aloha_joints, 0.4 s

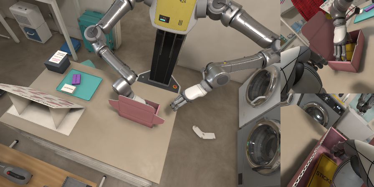R joints 58 36 -70 90 86 -45 -34, 640 -13 15, 5 5 -100, 4 100 5, 104, tips 7 -27 126, 24 127 125, 7 128 126, -11 128 122. L joints 53 75 -70 127 52 -34 31, 581 203 152, 9 -11 -99, -67 73 -14, 104, tips 9 10 133, 25 -112 135, 6 -113 135, -11 -113 132. Torso joints 766. Base. Camera 1080 91 896, -53 -14 -84, -32 94 5
[0.918, 1.303, -1.225, 2.216, 0.907, -0.596, 0.549, 1.00, 0.009, 0.010, 0.133, 0.025, -0.112, 0.135, 0.006, -0.113, 0.135, -0.011, -0.113, 0.132, 1.020, 0.625, -1.222, 1.562, 1.496, -0.787, -0.588, 1.00, 0.007, -0.027, 0.126, 0.024, 0.127, 0.125, 0.007, 0.128, 0.126, -0.011, 0.128, 0.122, 0.766, 0.000, 0.000, 0.000]

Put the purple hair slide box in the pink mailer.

[0.918, 1.302, -1.225, 2.215, 0.908, -0.596, 0.548, 1.00, 0.009, 0.010, 0.133, 0.025, -0.112, 0.135, 0.006, -0.112, 0.135, -0.011, -0.112, 0.132, 1.031, 0.638, -1.214, 1.586, 1.497, -0.800, -0.568, 1.00, 0.007, -0.026, 0.126, 0.024, 0.128, 0.125, 0.007, 0.128, 0.126, -0.011, 0.128, 0.122, 0.766, 0.000, 0.000, 0.000]
